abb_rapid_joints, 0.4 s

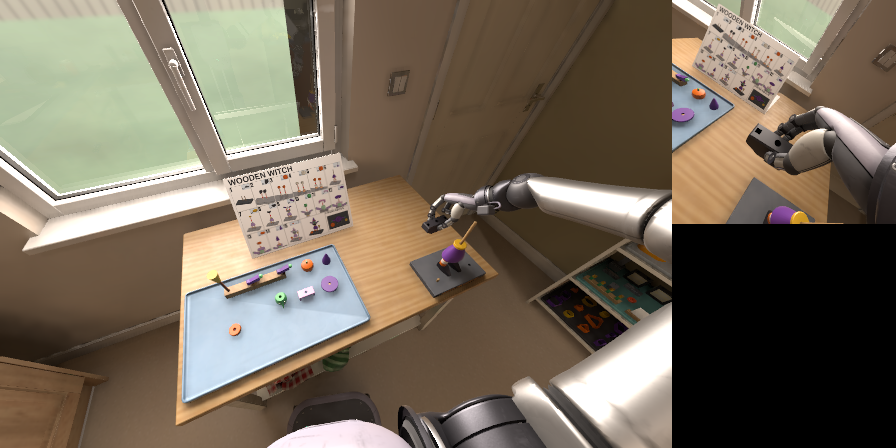R joints 157 53 -9 91 0 -40 -48, 491 -331 272, -10 37 -93, 96 28 1, 19, tips 13 22 105, 21 54 106, 6 55 105, -8 36 47. Torso joints 829. Base. Head -7 49. Camera 128 -13 719, 66 -8 -75, -13 -99 0
MoveAbsJ [157.2,53.4,-8.5,90.9,-0.4,-40.0,-48.1], vmax, fine, tool0;
g_MoveTo 19.2;
Set_thumb [13.3,22.5,104.6];
Set_index [20.7,53.8,105.6];
Set_middle [5.6,54.7,105.1];
Set_ring [-8.3,35.7,47.3];
Set_torso [829.1];
Set_base [0.0,0.0,0.0];
Set_head [-7.4,48.6];

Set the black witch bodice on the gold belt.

MoveAbsJ [141.4,56.2,0.4,57.9,1.7,-63.7,-53.2], vmax, fine, tool0;
g_MoveTo 4.4;
Set_thumb [14.9,37.7,100.5];
Set_index [19.2,45.6,103.3];
Set_middle [5.2,49.7,103.4];
Set_ring [-8.2,35.4,47.6];
Set_base [0.1,-0.1,0.0];
